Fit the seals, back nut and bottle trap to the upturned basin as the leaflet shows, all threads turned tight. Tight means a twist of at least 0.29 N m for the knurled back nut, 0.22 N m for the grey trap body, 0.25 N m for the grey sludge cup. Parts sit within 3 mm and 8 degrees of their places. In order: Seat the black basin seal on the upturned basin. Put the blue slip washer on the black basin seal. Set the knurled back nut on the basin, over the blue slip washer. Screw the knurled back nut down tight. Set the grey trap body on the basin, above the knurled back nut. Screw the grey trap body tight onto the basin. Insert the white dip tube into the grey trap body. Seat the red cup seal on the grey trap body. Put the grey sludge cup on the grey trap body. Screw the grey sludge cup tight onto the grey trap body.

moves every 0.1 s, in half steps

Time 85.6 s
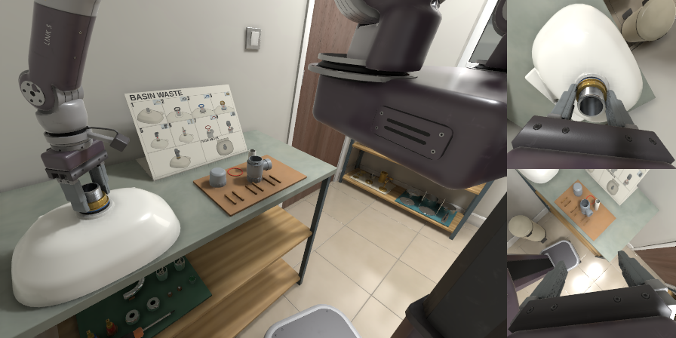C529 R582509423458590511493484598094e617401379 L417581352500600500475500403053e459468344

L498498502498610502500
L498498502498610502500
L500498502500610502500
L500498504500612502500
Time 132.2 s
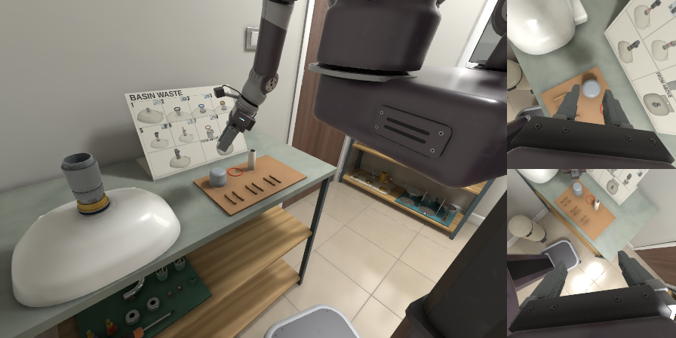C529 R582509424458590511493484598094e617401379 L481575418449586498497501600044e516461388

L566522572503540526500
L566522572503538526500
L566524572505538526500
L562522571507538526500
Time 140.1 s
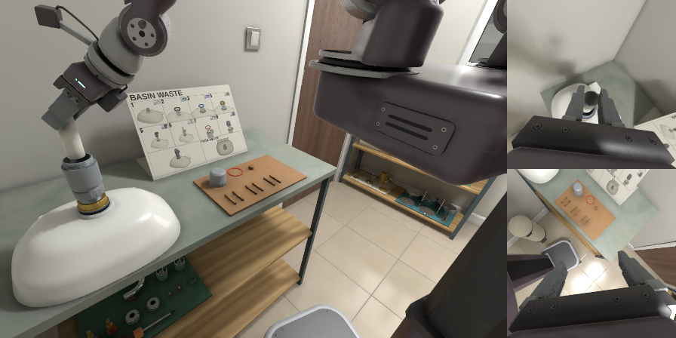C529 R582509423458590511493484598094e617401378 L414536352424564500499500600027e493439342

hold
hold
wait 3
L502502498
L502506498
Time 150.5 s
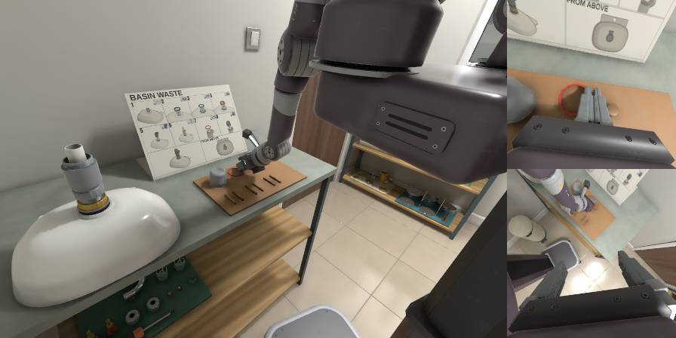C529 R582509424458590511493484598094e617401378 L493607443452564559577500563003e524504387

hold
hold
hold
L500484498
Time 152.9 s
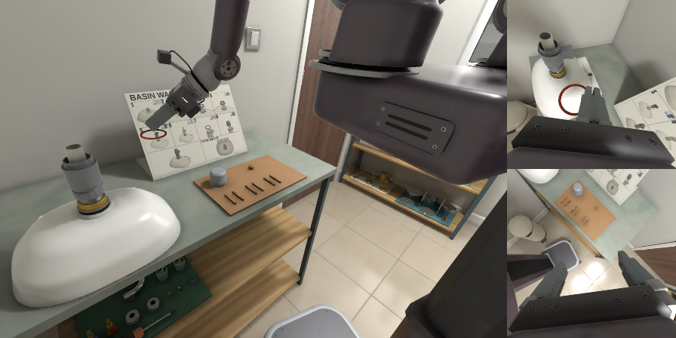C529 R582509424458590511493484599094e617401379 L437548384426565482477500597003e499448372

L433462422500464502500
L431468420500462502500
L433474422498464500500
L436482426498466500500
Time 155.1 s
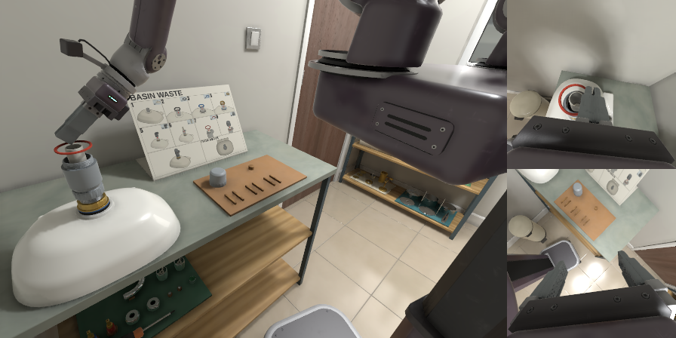C529 R582509423458590511493484598094e617401378 L410547354442564450435500576003e479453363

L502524498
L502520500
L504510500
hold
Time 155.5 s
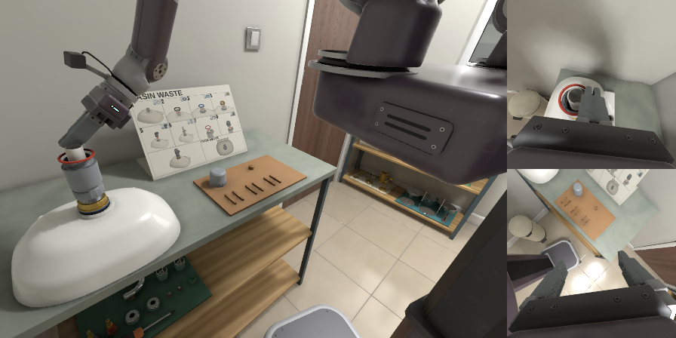C529 R582509424458590511493484598094e617401378 L410551354442564450435500576003e478456364

L502498498
hold
hold
hold
L502498500
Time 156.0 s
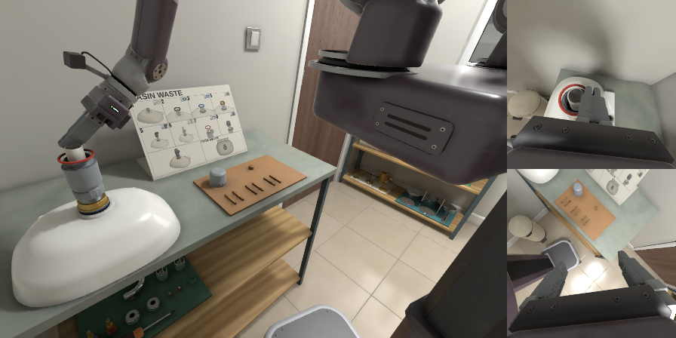C529 R582509423458590511493484598094e617401378 L410551354442564450435500576003e478456364

L500498500
hold
L500500500
L502504500
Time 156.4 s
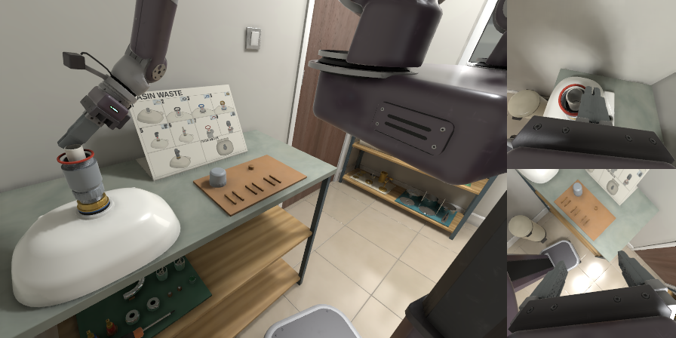C529 R582509423458590511493484598094e617401378 L410551355442564450435500576003e478457364

L502506500
L502506498
L502498498
hold
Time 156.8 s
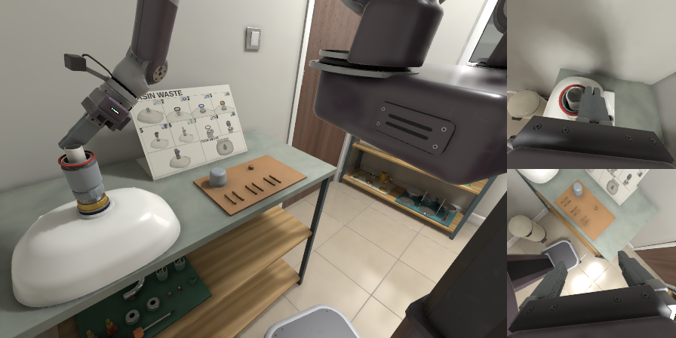C529 R582509423458590511493484598094e617401379 L410552355442564450435500576003e477458364

hold
hold
hold
hold
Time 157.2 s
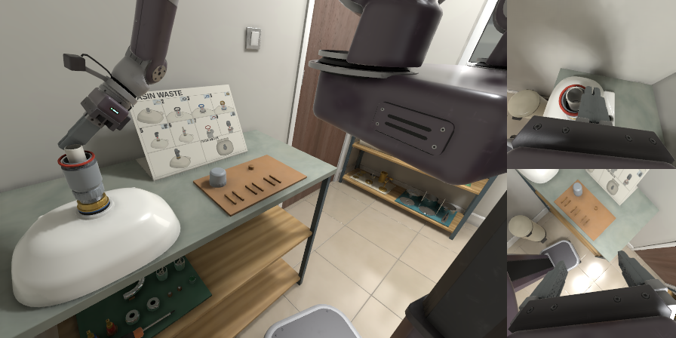C529 R582509423458590511493484598094e617401378 L410552355442564450435500576002e477457364

L502498500500500502510
L500498502500500500506
hold
hold
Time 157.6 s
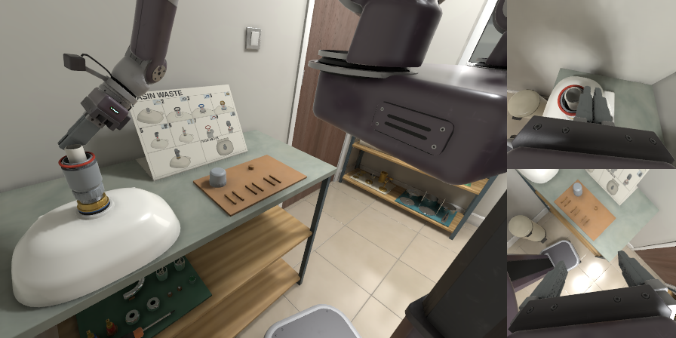C529 R582509423458590511493484598094e617401378 L410552355442564450435500576007e477458364

hold
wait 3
L502480498
L502462498
L504460498504496496500
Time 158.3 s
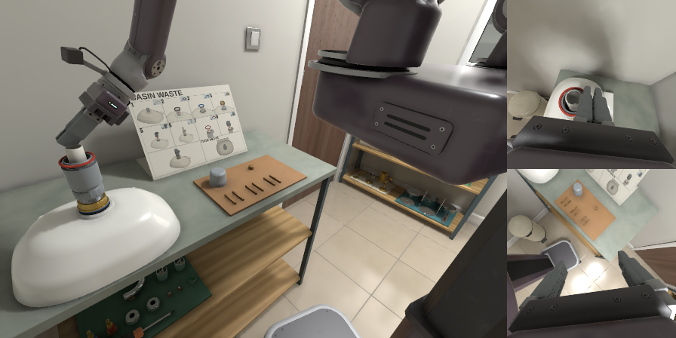C529 R582509424458590511493484598094e617401378 L409548355442565450435500576007e478454363

L504470498510492491500
L506484494519486481500
L509498489528480470540
L513504487536478466540
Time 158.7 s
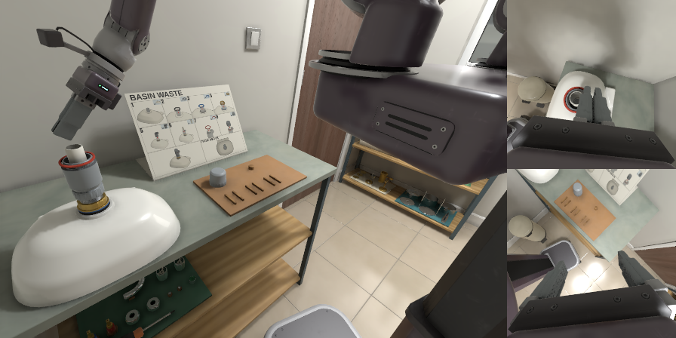C529 R582509424458590511493484598094e617401378 L411545354456578455428500569008e476447360

L517506485538476468540
L519504485538476470513
L523504487540476470500
L522502493541478474500
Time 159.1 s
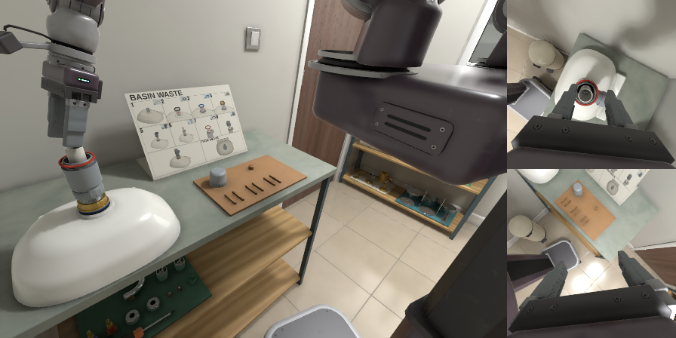C529 R582509423458590511493484598094e617401378 L414546351483595475417500555052e471442351

L518504497539480478500
L512504499533482482500
L508502502525486487500
L504500502516492493500
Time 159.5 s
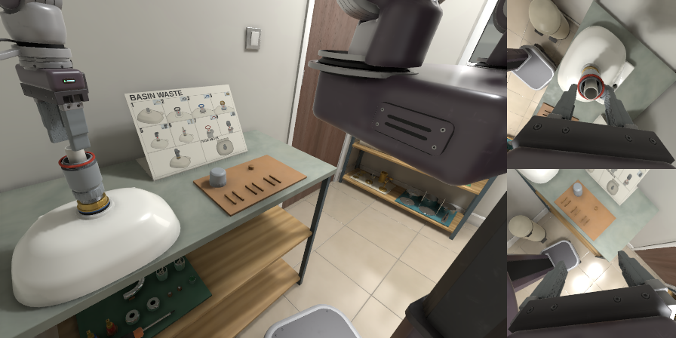C529 R582509423458590511493484598094e617401379 L416547351499600498410500544052e467442343

hold
hold
hold
L504508500
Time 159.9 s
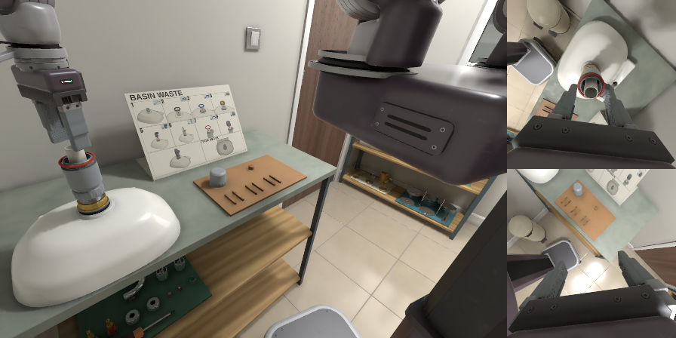C529 R582509423458590511493484598094e617401379 L416547351500600500410500543052e467442342

L504520500
L504524500
L502520500
L502512500
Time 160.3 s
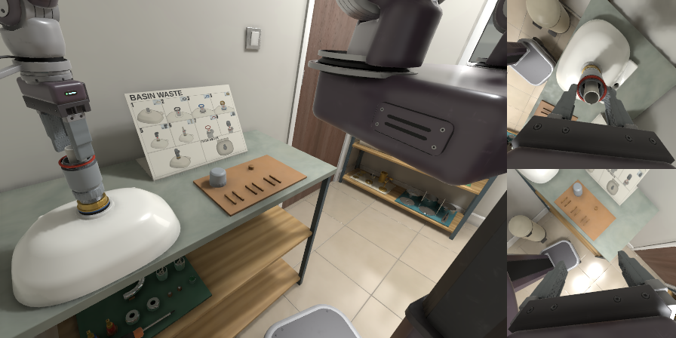C529 R582509423458590511493484598094e617401378 L417552351500600500410500543052e465446343

hold
hold
hold
L504500500
L502504500
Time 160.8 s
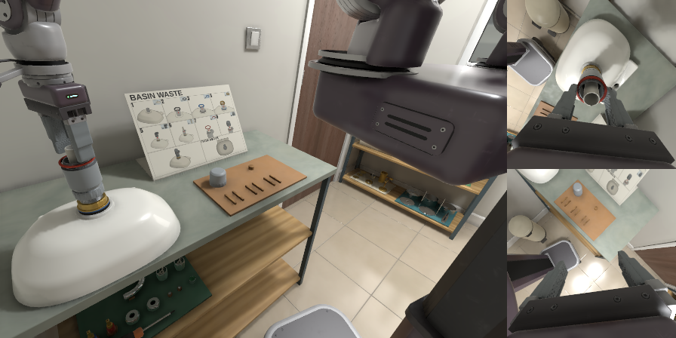C529 R582509423458590511493484598094e617401379 L417553352500600500410500543052e465446343

L502506498
L502506498
L504508500
L504508500
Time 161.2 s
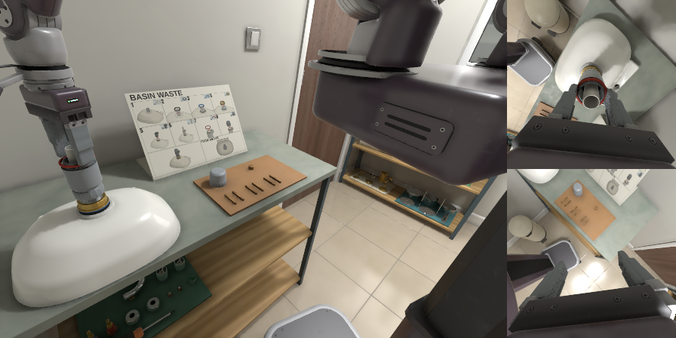C529 R582509423458590511493484598094e617401379 L417555351500600500410500543052e465447343

L504510500
L504514500
L502514500
L502512500
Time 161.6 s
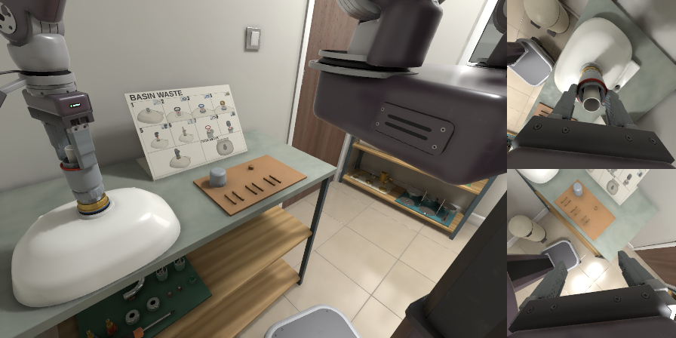C529 R582509423458590511493484598094e617401378 L417557352500600500410500543052e464449343

L502508500
hold
hold
hold
L502488500500500500518
